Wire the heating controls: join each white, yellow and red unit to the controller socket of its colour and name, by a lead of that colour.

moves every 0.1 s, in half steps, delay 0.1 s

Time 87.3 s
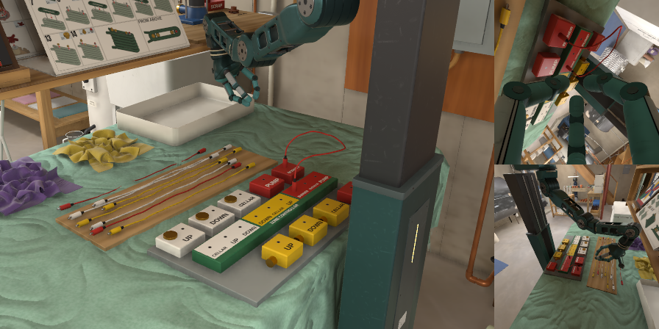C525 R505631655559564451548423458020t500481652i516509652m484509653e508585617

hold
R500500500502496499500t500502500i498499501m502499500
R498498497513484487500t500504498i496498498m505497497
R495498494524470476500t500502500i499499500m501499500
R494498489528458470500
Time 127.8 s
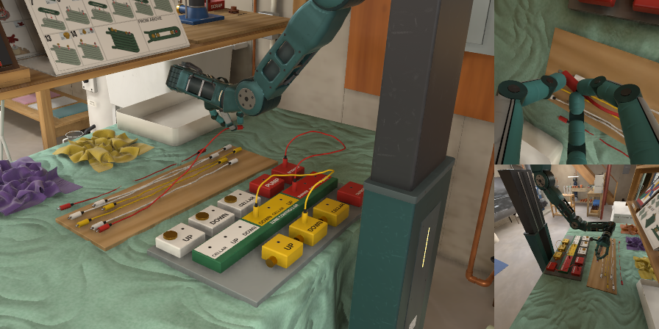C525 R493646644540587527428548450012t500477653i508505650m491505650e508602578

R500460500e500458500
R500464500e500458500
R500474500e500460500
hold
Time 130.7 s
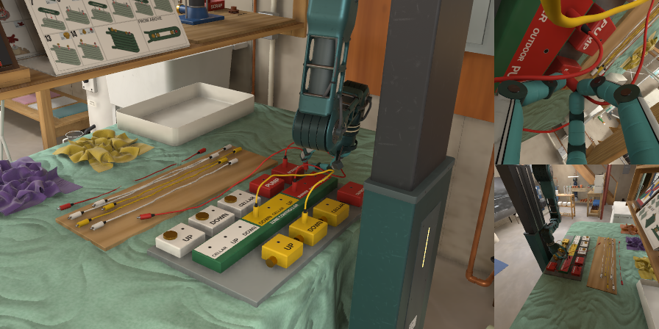C525 R545661606440565546445424535012t500477653i508505650m491505650e536606529

hold
hold
hold
hold
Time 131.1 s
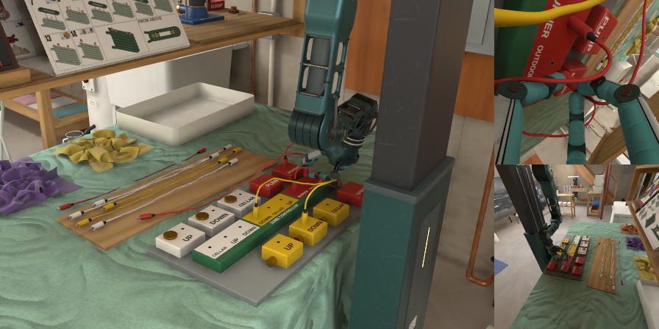C525 R546664606438562549452421539012t500477653i508505650m491505650e536606530

hold
hold
R502504493
R501510489
R501512492
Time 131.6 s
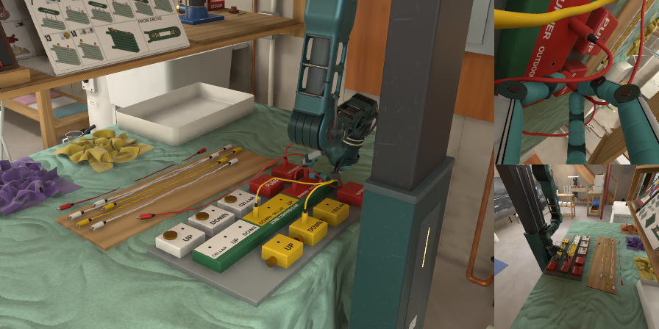C525 R546665604438562549452421539012t500477653i508505650m491505650e535606530

R499512498
R498510507
R496510511
R496512508
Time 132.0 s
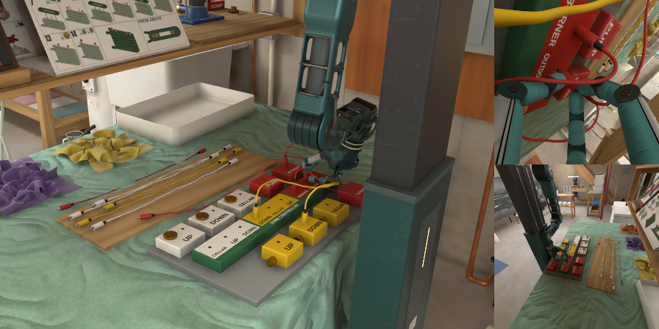C525 R545667605438562549452421539012t500477653i508505650m491505650e536606530

R500512503
R500514500
R499520498
R497524500
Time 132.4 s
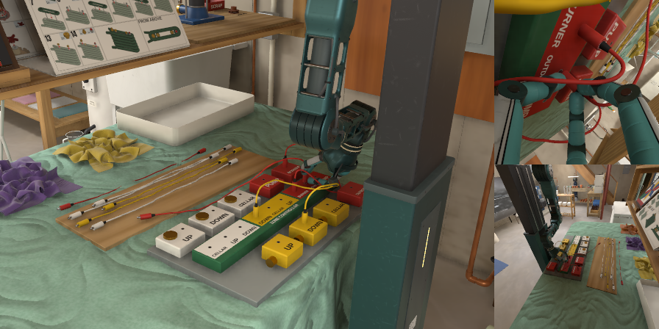C525 R545669606438561549452421538012t500477653i509505650m491505650e537606531

R497524500
hold
R497514500
hold
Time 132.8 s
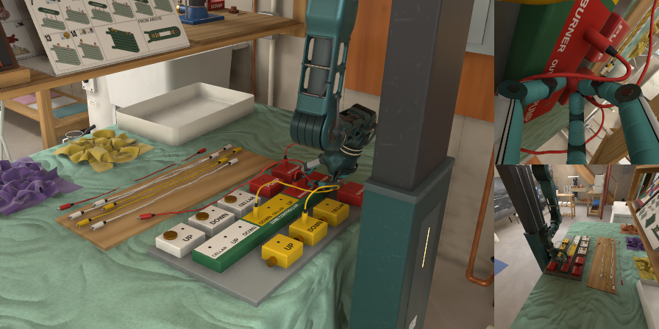C525 R546670606438561549452421538012t500477653i509505649m491505649e537606531

hold
hold
R499504498
R500494497
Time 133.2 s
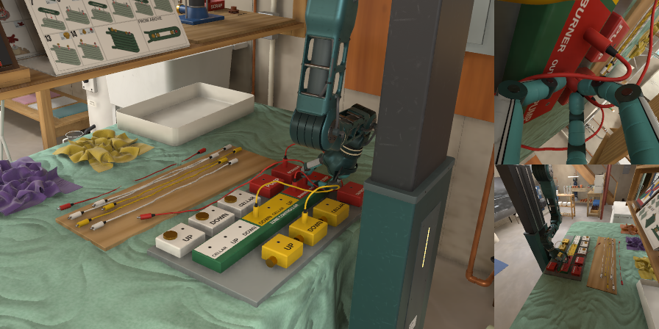C525 R546670606438561549452421539012t500477653i509505649m491505649e537607531

R499494498
R499496498
hold
hold
